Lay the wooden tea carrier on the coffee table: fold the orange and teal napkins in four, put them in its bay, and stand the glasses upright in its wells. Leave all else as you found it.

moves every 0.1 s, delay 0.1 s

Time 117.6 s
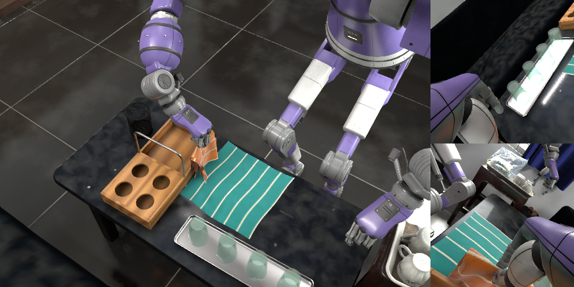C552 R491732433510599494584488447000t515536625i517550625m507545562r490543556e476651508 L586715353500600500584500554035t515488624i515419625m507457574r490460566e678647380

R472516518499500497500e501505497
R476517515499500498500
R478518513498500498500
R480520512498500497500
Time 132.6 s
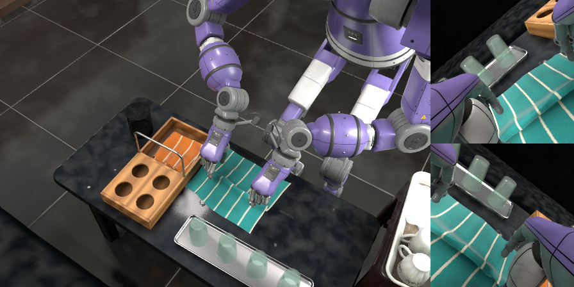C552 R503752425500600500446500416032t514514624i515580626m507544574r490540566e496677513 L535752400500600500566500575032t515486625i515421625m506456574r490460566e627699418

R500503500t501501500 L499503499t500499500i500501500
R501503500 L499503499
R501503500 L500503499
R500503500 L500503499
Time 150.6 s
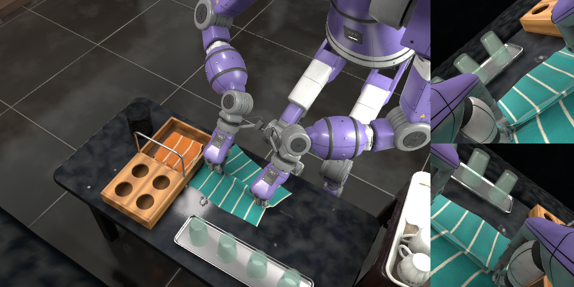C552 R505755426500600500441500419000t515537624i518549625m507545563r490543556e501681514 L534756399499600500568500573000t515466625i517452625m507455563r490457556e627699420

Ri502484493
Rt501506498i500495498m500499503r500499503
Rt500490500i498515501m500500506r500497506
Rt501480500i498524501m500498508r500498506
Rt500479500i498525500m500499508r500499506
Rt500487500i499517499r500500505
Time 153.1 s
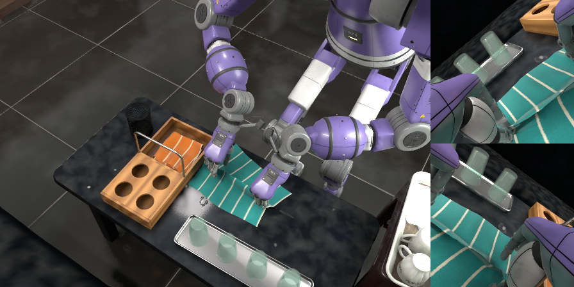C552 R506755427501600501439502420023t515520624i515574625m507543574r490540566e501680515 L534756399499600500568500573000t515466625i517452624m507455563r490457556e627699420

Rt500504499i500495499
Rt500501500i500498500
Rt500503500i500497500
Rt501508499i501493499m500500498r500500498
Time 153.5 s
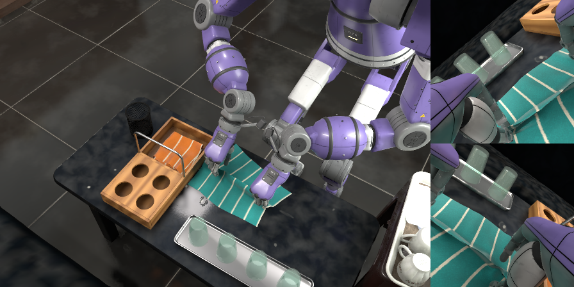C552 R507755427502600502439503421018t515523624i515570625m507543574r490540566e501680514 L534756399500600500568500573000t515466625i517452624m507455563r490457556e627699420

R500501501t500501500i500499500m500501500r500500501
R500504501t500498501i500502501r500500501
R499507501i499504501
R500507500499500500500
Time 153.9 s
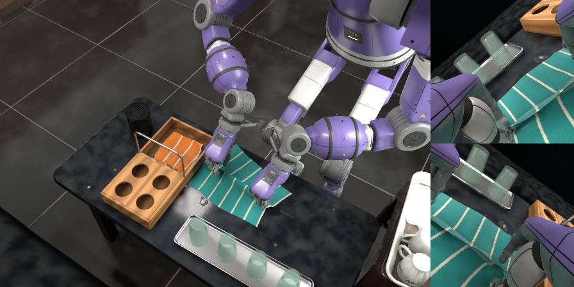C552 R507756427502600503439503421015t515526624i515568625m507544573r490540566e501680514 L534756399499600500568500573000t515466625i517452624m507455563r490457556e627699420

R500505500
R500504500
R500505500
R501505500
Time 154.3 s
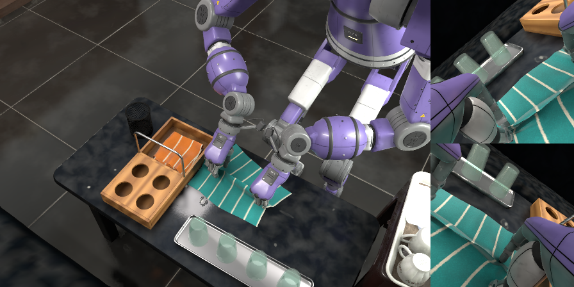C552 R507758427502600502439502421019t515523625i515570625m507544574r490540566e502681514 L534756399499600500568500573000t515466625i517452624m507455563r490457556e627699420

R501505501t500501500
hold
R501505502
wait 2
Rt500501499
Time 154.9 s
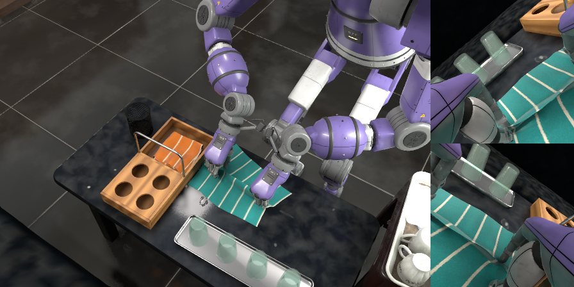C552 R507758427501600501439501421018t515523625i515569625m507544574r490540566e502681514 L534756399499600500568500573000t515466625i517452624m507455563r490457556e627699420

Rt500507499i500496500
Rt500506500
hold
Rt500503500i500496500
Rt500504500i501495500
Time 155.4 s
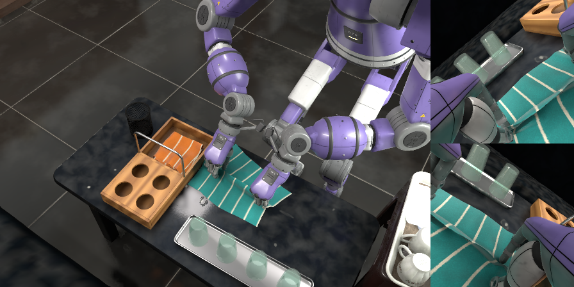C552 R506758427501600500439501421012t515529625i515568625m507544574r490540566e503681514 L534756399499600500568500573000t515466625i517452624m507455563r490457556e627699420

R501505502t500505500
Rt500504500i501494500
Rt500504500i501494500
R502505503t500504500i501494500
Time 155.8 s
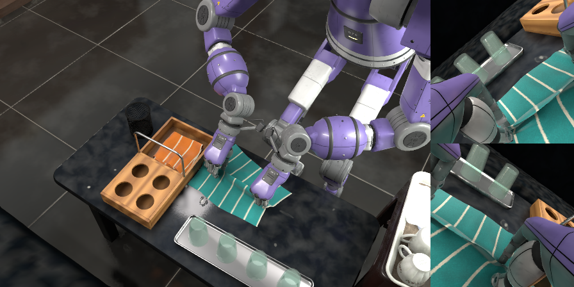C552 R506758427501600500439501421006t515534624i515566626m507544574r490540566e502681514 L534756399499600500568500573000t515466625i517452624m507455563r490457556e627699420

R502505503t500504500i501492499
Rt500504500i501492499
Rt500504500i501492500
Rt500505500i501494500
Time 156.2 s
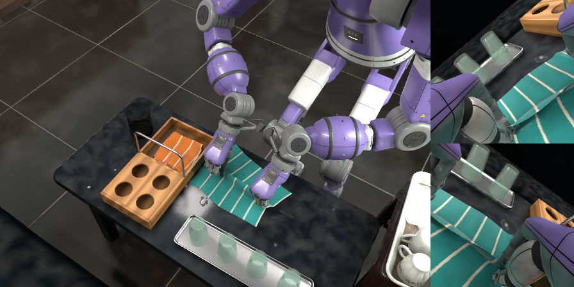C552 R506758427501600500439501421000t515539625i516560626m507544574r490540566e503681514 L534756399499600500568500573000t515466625i517452624m507455563r490457556e627699420

Rt500505500i501493500
Rt500506500i502491499
Ri502491498
Rt500504499i501492498
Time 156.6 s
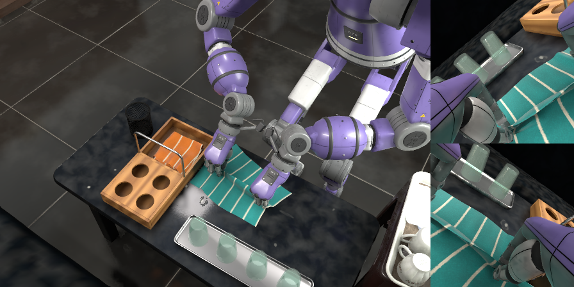C552 R506758427501600500439501421000t515542625i516557627m507544574r490540566e502681514 L534756399499600500568500573000t515466625i517452624m507455563r490457556e627699420

Rt500510496i502484495m500499499r500500498
Rt501517494i503478492m500500497r500500497
Rt501520493i504477491
Rt501521493m500500497r500500497
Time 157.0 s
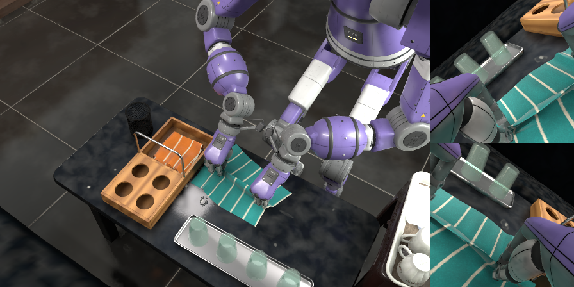C552 R506758427501600501439501421000t516542626i520554627m507544572r490541564e502681514 L534756399499600500568500573000t515466625i517452624m507455563r490457556e627699420

Rm500500497r500500497
Rm500500497
Rm500500497r500500497
R499504503m500500497
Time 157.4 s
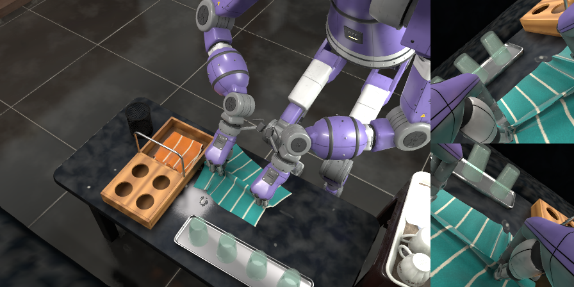C552 R507758427502600501439502421000t513542626i518554627m507544568r490541561e503681514 L534756399499600500568500573000t515466625i517452624m507455563r490457556e627699420

Rm500500497r500501497
R499499502m500500497r500501497 L500496500e501500495
R498491501 L500490500
R497484499m500501498r500501498 L500486500
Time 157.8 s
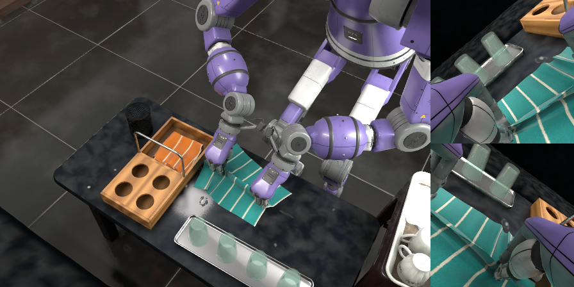C552 R507758427502600502439502421000t513542626i518555627m507544564r490542557e502681514 L534755399499600500568500573000t515466625i517452624m507455563r490457556e627699419

R497481499 L500486500
R498484499r500501499 L500488500
R499487499 L500490500
R499491500 L500494500
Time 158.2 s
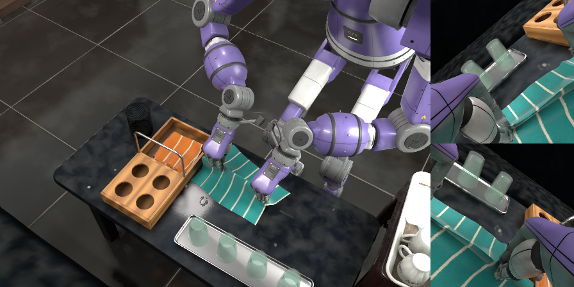C552 R506750427502600502439502421000t513542626i517555627m507545563r490543555e500679515 L534749400499600500568501573000t515466625i517452624m507455563r490457556e627699418

L500498500
R500500500
hold
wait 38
R499484498499500501500 L500484498499501501500
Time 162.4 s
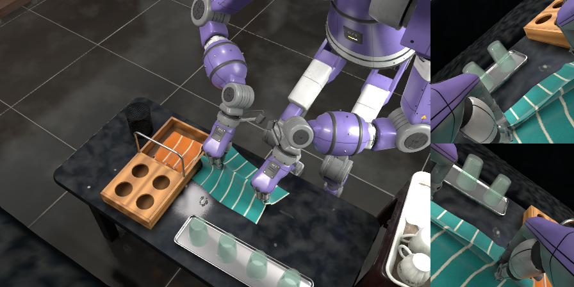C552 R506749427502600502439502421000t513542626i517555627m507545563r490543555e499678515 L534748400500600500568500573000t515466625i517452624m507455563r490457556e627699418

R497467495498500502500 L500468496498502501500
R497458494497500503500e488488501 L500461495498502502500
R497457492496499503500e487488499 L500459494498502502500
R494460486496498503500 L499462488497501502500
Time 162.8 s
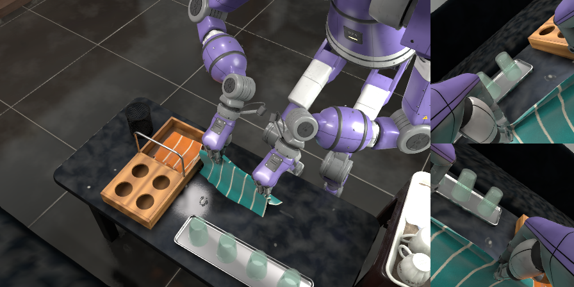C552 R505737425499600499439498421000t513542626i518555627m507545563r490543555e496675516 L534737398497600498569503572000t515466625i517452624m507455563r490457556e628699417

R492468478497497503500 L497469481497499502500e493499486
R489481468498495502500 L495481474498496502500e491498485
R487492461498493501500 L494492468498493501500
R487498458497492501500 L494499467498492501500
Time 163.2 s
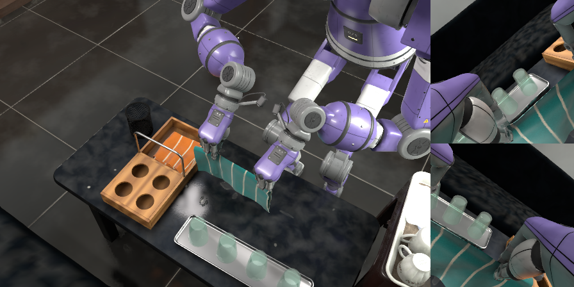C552 R501724416495600494443492418000t513542626i518555627m507545563r490543555e492674511 L533724390494600494568509573000t515466625i517452624m507455563r490457556e625698412

R489502462497492502500 L495502471497492502500
R495511479496494502500 L500511484497494503500
R503521498495498502500 L506521500496498503500
R510526512495500503500e512507516 L511525513495500503500
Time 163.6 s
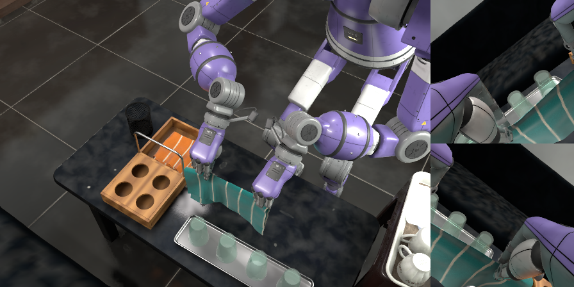C552 R497725401494599489452487413000t513542626i518555627m507545563r490543555e492677501 L531725379492599490559513580000t515466625i517452624m507455563r490457556e623698410

R512526519495500503500 L514524520495500504500
R513524523494500503500 L515523522494500504500e525500518
R514522524493500503500 L515522524494500504500e524499518
R514520524492500504500 L516520524493500505500
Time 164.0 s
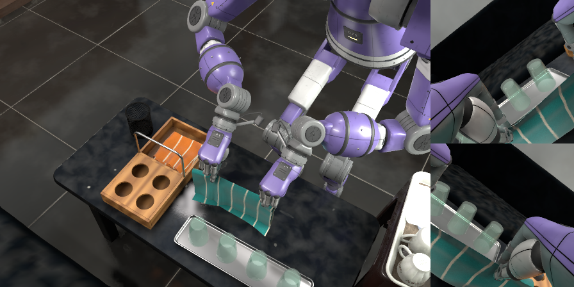C552 R502736407490598481453479414000t513542626i518554627m507545563r490543555e498680509 L536735386487598483558522578000t515466625i517452624m507455563r490457556e632698417

R515520525492500505500 L516520525492500506500
R515519525492500505500 L516519525492500505500
R515519525492500504500e527503525 L516519524493500505500
R514518524492500504500e526502521 L515519523493500505500
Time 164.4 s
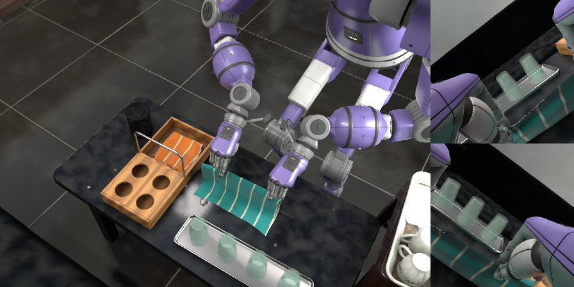C552 R508744417484594470455466417000t513542626i518554627m507545563r490543555e508682521 L542743395480594472556534575000t515466625i517452624m507455563r490457556e641697426

R512517521492500505500e525503517 L513518521493500505500
R511517519493500505500e523503513 L512517519493500505500
R511517518493500504500e520503510 L512517518494500505500
R510514516494500503500e514502506 L510514516495500504500
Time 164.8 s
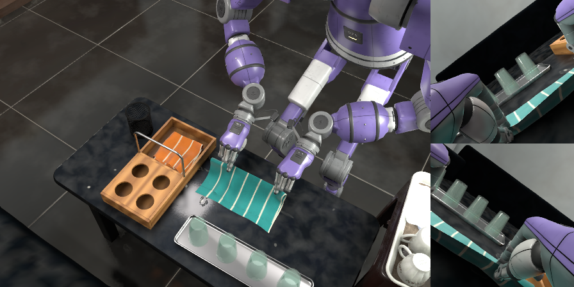C552 R514751426478589460458454422000t513542626i518554626m507545563r490543555e518683528 L548751404473589463553546571000t515466625i517452625m507455563r490457556e646696433

R508511513495500502500 L508511513496500503500
R504506507 L505506507
L502503502499500500500
hold
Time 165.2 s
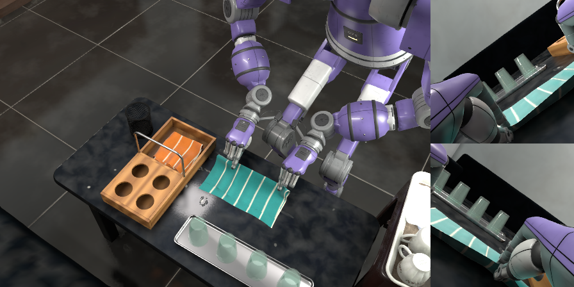C552 R517756431475585454459448425000t513542626i518554626m507545563r490543555e523683530 L551755410468585458551553568000t515466625i517452625m507455563r490457556e647696435

hold
L500499499
Rt503519493i502479492r500500501 Lt502480493i503515493
Rt503509497i501489496m500499503r500499503 Lt501488496i501505497m500501503r500501503
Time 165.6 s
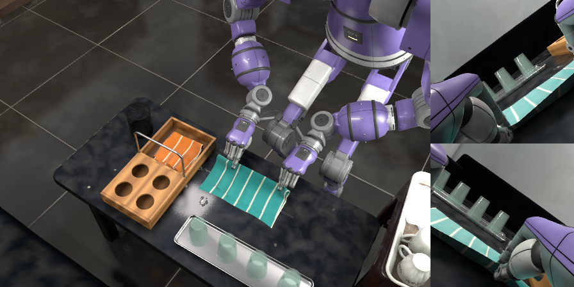C552 R517756431475585454459448425000t513542626i518554626m507545563r490543555e523683530 L551755410468585458551553568000t515466625i517452625m507455563r490457556e646696435

Rt502494499i498505499m500499506r500499505 Lt500501499i499490501m500501506r500501505
Rt502486498i497514499m500499510r500497507 Lt500508499i498480501m500502509r500500507
Rt502484499i497515499m500499508r500498507 Lt500511500m500501508r500501506
Rt500488499r500499505 Lt500508500i499489500r500501505
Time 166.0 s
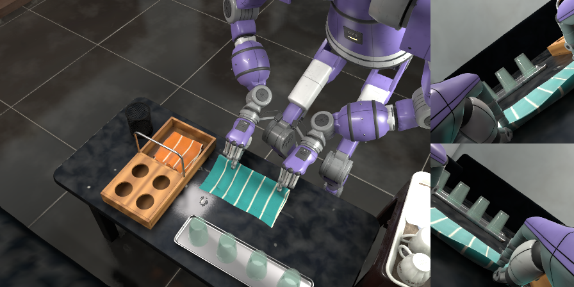C552 R517756431475585454459448425000t515537625i516557625m507544569r490541560e523683530 L551755409469585458551553568001t515466624i516443625m507457569r490458561e647696435

Rt499496500i499503500r500500503
Lm500499501
Ri500499500
hold
hold
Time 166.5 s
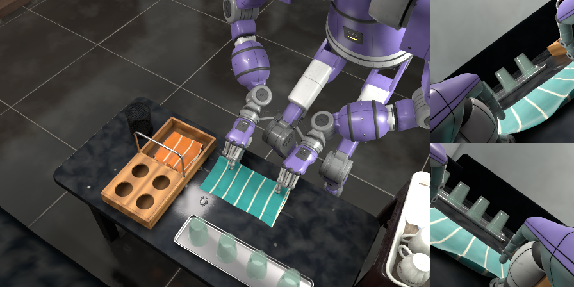C552 R517756431475585454459448425014t515526624i515568625m507543574r490540566e523683530 L551755409469585458551553568015t515474624i515432625m507456574r490459566e647696435

R503486503505500498500t500499500i500501500 L503486503504500497500t500502500i500498500
R506472505511498495500t500493500i500507500 L505472504509500494500t500507500i500493500e516493505
R506468499515492494500t500488500i500512500e469481506 L504465496512501491500t500513500i500488500e515494498
R505469491517486494500t500488500i500512500e447480489 L501463486513503490500i500489500e509497488
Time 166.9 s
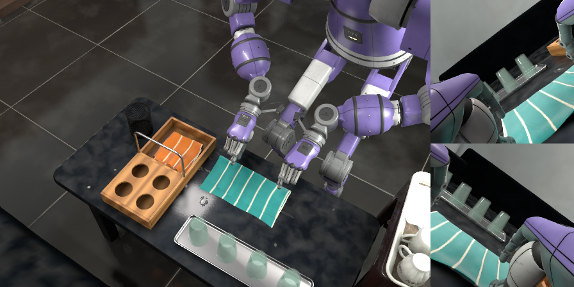C552 R519748433481591463459458419020t514522624i515571625m507543574r490540566e521680534 L553748411474590465554544572021t515478624i515428625m507456574r490459566e650694436

R505474485519481494500 L498461480513505489500e502501479
R505479482519478494500 L498458476513506489500e494503471
R505486483515474497500 L498460471512508490500e489503461
R504493487509471500500 L497467465510511491500
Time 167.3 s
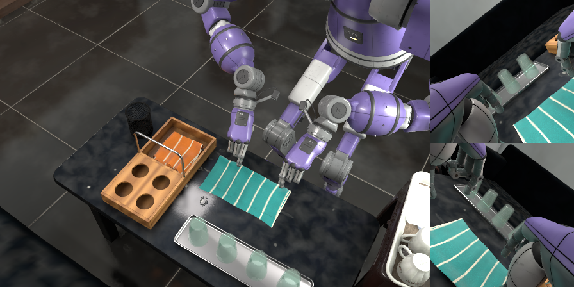C552 R522738427496599484482483403034t514513624i515581625m507543574r490540566e499672525 L552731402487598485564520574035t515487624i515419625m507456574r490459566e651694428

R504499488505469501500 L497474460507512493500
R503502487504469501500 L498479457505512494500
R503504486504469501500 L498482460505511495500
R503505486504468501500 L498485464504510496500
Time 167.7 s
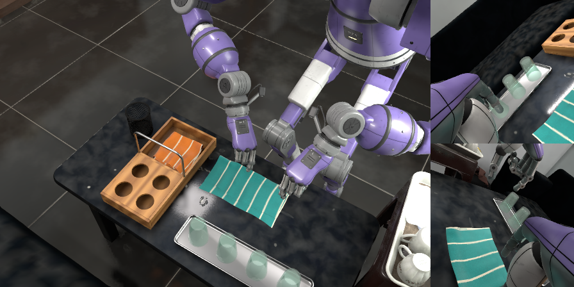C552 R524738422499600491527492404034t514512624i515581625m507543574r490540566e486666513 L552720385496600495578507563035t515488624i515419625m507456574r490459566e647693407

R504506486504468501500 L499489472503508497500
R504506485504469501500 L499492480502505498500
R502505486504473501500 L499495488502503499500
R501504488503477501500 L500498495
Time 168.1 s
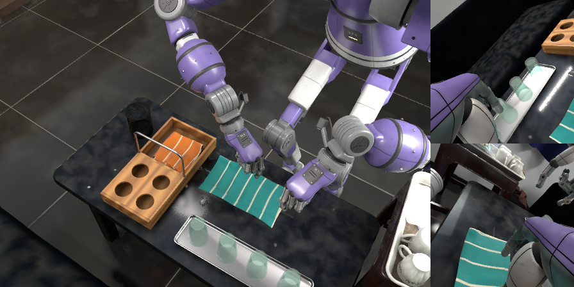C552 R526740416500600496567497426034t514512624i515581625m507543574r490540566e476658493 L551716375500600500584501555035t515488624i515419625m507456574r490459566e644688394

R501503491502481501500 L500499499500500500500
R502502494502486501500
R501502496502492500500e501497485
R500501498501496500500
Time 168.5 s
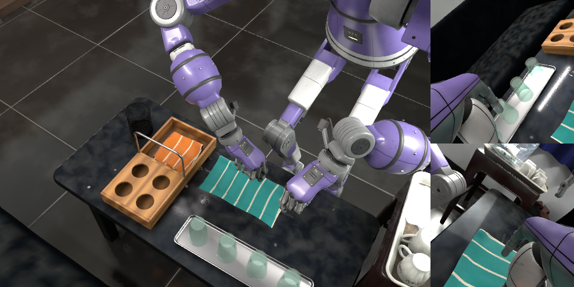C552 R527741413500600499583500445034t514512624i515581625m507543574r490540566e475654479 L551715374500600500584500554035t515488624i515419625m507456574r490459566e644688392

hold
hold
hold
R499508500t501497500i500503500
R496521499
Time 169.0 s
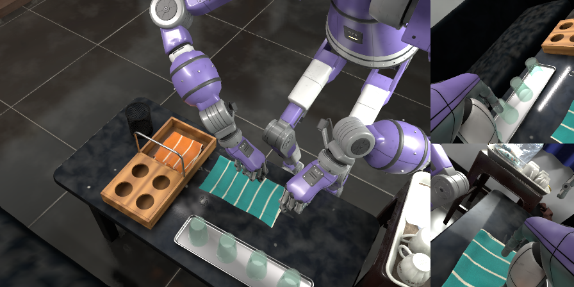C552 R527741413500600500585500447034t514512624i515581625m507543574r490540566e475653477 L551715374500600500584500554035t515488624i515419625m507456574r490459566e644687392

R494528499500499500500
R494528499500498500500t500499500
R495523499
R497519499
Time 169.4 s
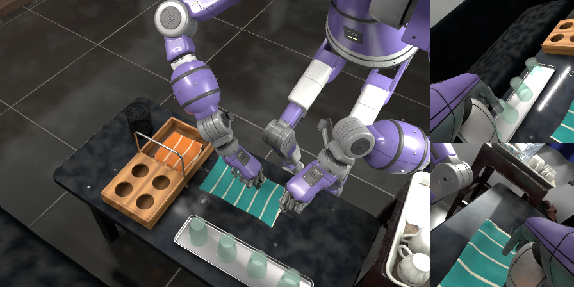C552 R525752413500600500585500448039t515510624i515584625m507543574r490540566e478659476 L551715374500600500584500554035t515488624i515419625m507456574r490459566e644687392

R497515499
R498512500500499500500
R499510500
R499507500
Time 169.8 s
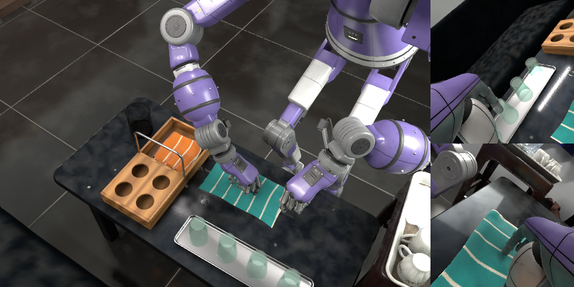C552 R524758412500600500586500449039t515509624i515584625m507543574r490540566e481664475 L551715374500600500584500554035t515488624i515419625m507456574r490459566e644687392

L500501499
R499505501t498501500
R499504501
R499503501t498502500i500501500
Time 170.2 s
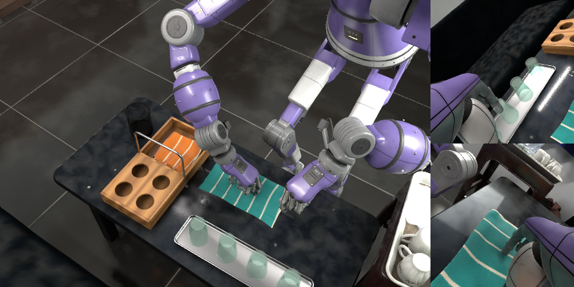C552 R524759412500600500586500449040t516508624i515584625m507543574r490540566e481664475 L551715374500600500584500554035t515488624i515419625m507456574r490459566e644687392

hold
Rt498502500
Rt497501500i499501500
L500500500
Rt497502500i499500500
Rt499505500i500495500
Rt500505500
Ri500494500
R500504501i500495500
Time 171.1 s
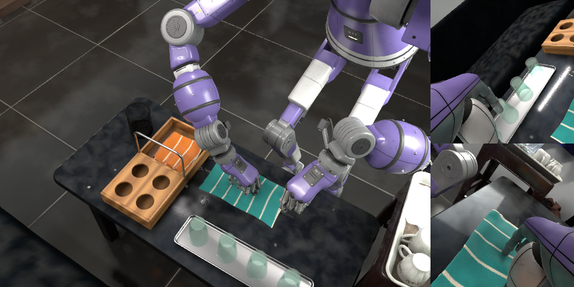C552 R523758412500600500586500449037t515511624i515582625m507543574r490540566e481664475 L551715374500600500584500554035t515488624i515419625m507456574r490459566e644687392

Rt500505500i501495500
Ri501495500
hold
Rt500505500i500495500
hold
Rt500505500i500495500
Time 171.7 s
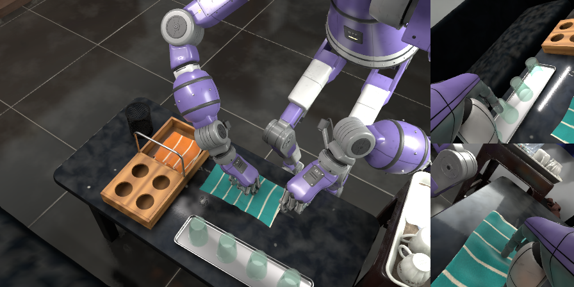C552 R524758412500600500586500449033t515512624i515578625m507543574r490540566e481664475 L551715374500600500584500554035t515488624i515419625m507456574r490459566e644687392

R499503502
Rt500505500i500495500
R500504501t500505500i500495500
hold
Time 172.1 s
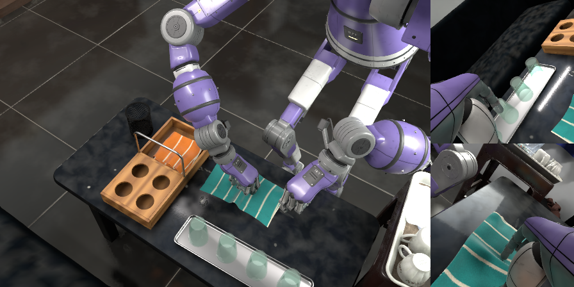C552 R523758412500600500586500449030t515514624i514575625m507543574r490540566e481664475 L551715374500600500584500554035t515488624i515419625m507456574r490459566e644687392

Rt500505500i500495500
Rt500505500
Rt500505500i500495500
Rt500505500i501494500
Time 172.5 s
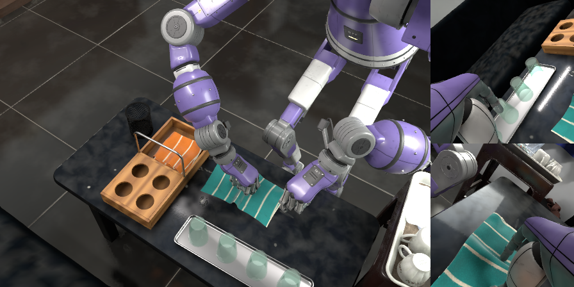C552 R524758412500600500586500449027t515516624i514573625m507543574r490540566e481664475 L551715374500600500584500554035t515488624i515419625m507456574r490459566e644687392

Rt500505500
R499503502t501505500i501494500
R499504502t500505500i500494500
Rt500505500i500494500
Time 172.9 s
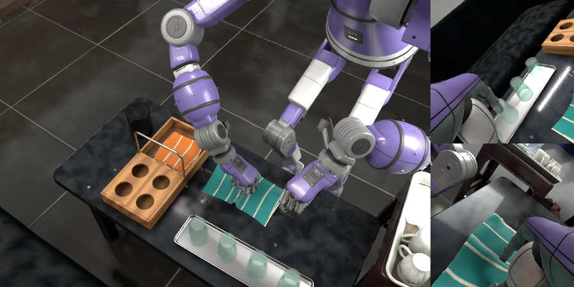C552 R523758412500600500586500449021t515520624i515569626m507543574r490540566e481664475 L551715374500600500584500554035t515488624i515419625m507456574r490459566e644687392

Rt500505500i500493500
Rt500505500i501492500
Rt500505500i501491499
Rt500505500i501490499
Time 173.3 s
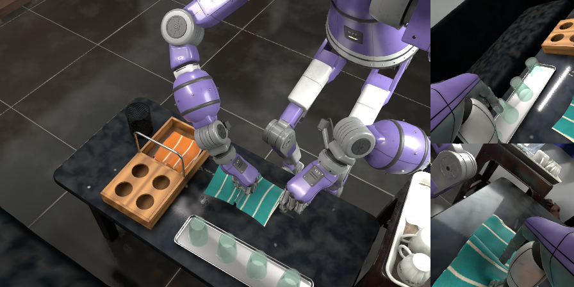C552 R524758412500600500586499449015t515524625i515565627m507543574r490540566e481664475 L551715374500600500584500554035t515488624i515419625m507456574r490459566e644687392

Rt500506500i501491499
Ri501493500
R500504502t500506500i501493500
Rt500507500i501493499
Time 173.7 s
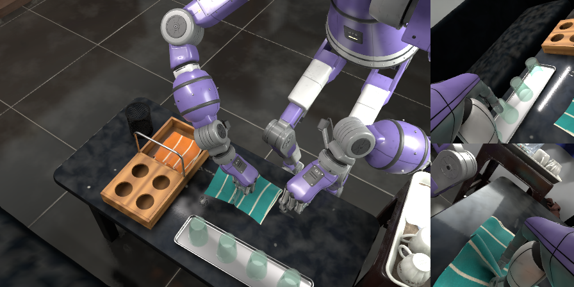C552 R523758412500600500586500449006t515528625i516556626m507543574r490540566e481664475 L551715374500600500584500554035t515488624i515419625m507456574r490459566e644687392

Rt500507500i501492498
Rt501507498i501494498
R501504501t501514496i502489496m500501498r500501498
R501503501t502519494i503484493m500500497r500500497
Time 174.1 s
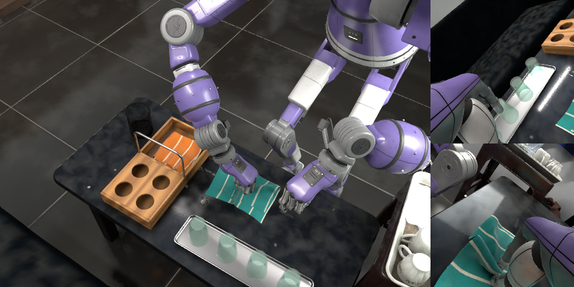C552 R523758412499600500586501449000t515532625i517549625m507543574r490540566e481664475 L551715374500600500584500554035t515488624i515419625m507456574r490459566e644687392

Rt502519494i503483493m500500497r500500497
Rm500500497r500500497
Rt503519494m500500497r500500497
Ri503484493m500500497r500500497
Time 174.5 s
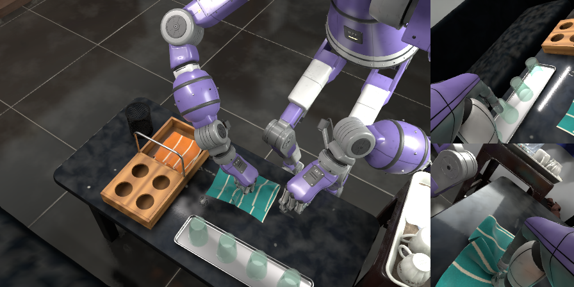C552 R523758412500600500586500449000t514533625i518547624m507543570r490540562e481664475 L551715374500600500584500554035t515488624i515419625m507456574r490459566e644687392

Rm500500497r500500497
R500502502m500500497r500501497
R500491502m500500497
R499476502m500500497r500501498
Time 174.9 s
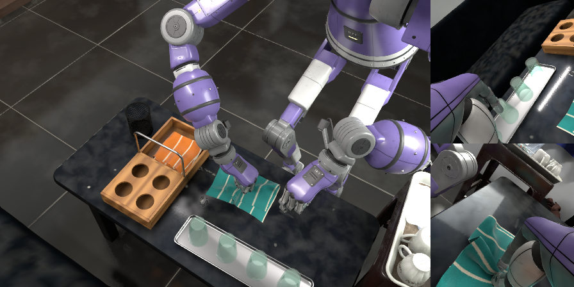C552 R523758412500600500586500449000t514533625i517547624m507543566r490541558e481664475 L551715374500600500584500554035t515488624i515419625m507456574r490459566e644687392

R498462501m500501498r500501498
R498457502
R493456505m500501499r500501499e485472514
R487458509500500499500e486473519
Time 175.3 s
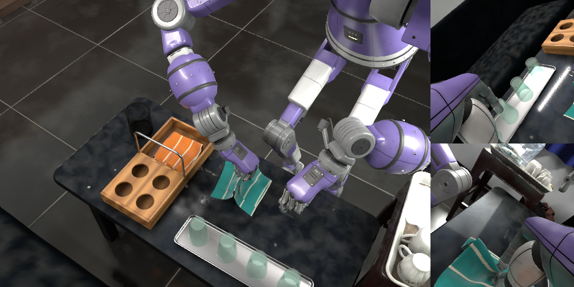C552 R523742413500600500586500449000t514533625i517547624m507544563r490542556e476656479 L551715374500600500584500554035t515488624i515419625m507456574r490459566e644687392

R478467514499501497500e489478528
R471478519499502496500
R469487519498502496500
R472493518499501497500
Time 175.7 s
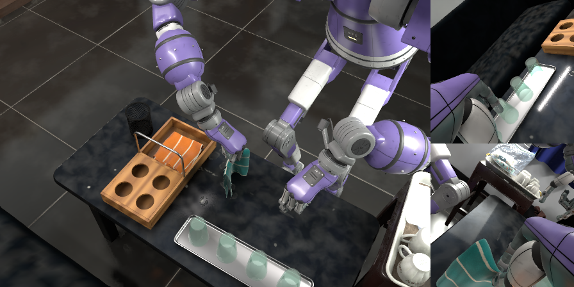C552 R513729420503600498585496447000t514533625i517547624m507545563r490543556e471646490 L551715374500600500584500554035t515488624i515419625m507456574r490459566e644688392

R477496514499500498500
R483497510499500498500
R491499505
hold
